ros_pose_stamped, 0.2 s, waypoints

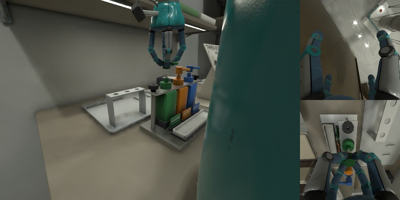R 262 -404 205, 3 -16 -99, 50 -86 15, 17, tips 0 -15 123, 14 0 122, 0 15 123, -16 0 123. L 359 397 278, 0 0 -100, 0 -100 0, 126, tips 0 73 123, 73 0 123, 0 -73 123, -73 0 123. Base. Head -60 20. Camera 123 -80 223, 47 -81 -35, -86 -51 0
right_pose: {position: {x: 0.2618, y: -0.4035, z: 0.2051}, orientation: {x: 0.963, y: 0.257, z: -0.005, w: 0.079}}
right_gripper: {position: 0.0169}
right_thumb: {thumb_x: 0.0000, thumb_y: -0.0151, thumb_z: 0.1227}
right_index: {index_x: 0.0138, index_y: 0.0000, index_z: 0.1224}
right_middle: {middle_x: 0.0000, middle_y: 0.0151, middle_z: 0.1230}
right_ring: {ring_x: -0.0164, ring_y: 0.0000, ring_z: 0.1227}
left_pose: {position: {x: 0.3585, y: 0.3972, z: 0.2778}, orientation: {x: 1.000, y: -0.001, z: -0.001, w: 0.000}}
left_gripper: {position: 0.1261}
left_thumb: {thumb_x: 0.0000, thumb_y: 0.0727, thumb_z: 0.1231}
left_index: {index_x: 0.0728, index_y: 0.0000, index_z: 0.1231}
left_middle: {middle_x: 0.0000, middle_y: -0.0728, middle_z: 0.1231}
left_ring: {ring_x: -0.0728, ring_y: 0.0000, ring_z: 0.1231}
base: {forward: 0.0000, left: 0.0000, turn_left: 0.000}
head: {pan: -1.039, tilt: 0.357}

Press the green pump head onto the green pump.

right_pose: {position: {x: 0.2621, y: -0.4036, z: 0.2054}, orientation: {x: 0.964, y: 0.255, z: -0.005, w: 0.078}}
right_gripper: {position: 0.0022}
right_thumb: {thumb_x: 0.0000, thumb_y: -0.0014, thumb_z: 0.1149}
right_index: {index_x: -0.0039, index_y: 0.0000, index_z: 0.1117}
right_middle: {middle_x: 0.0000, middle_y: -0.0048, middle_z: 0.1120}
right_ring: {ring_x: 0.0026, ring_y: -0.0010, ring_z: 0.1126}
left_pose: {position: {x: 0.3586, y: 0.3971, z: 0.2778}, orientation: {x: 1.000, y: -0.001, z: -0.001, w: 0.000}}
base: {forward: -0.0001, left: 0.0000, turn_left: 0.000}
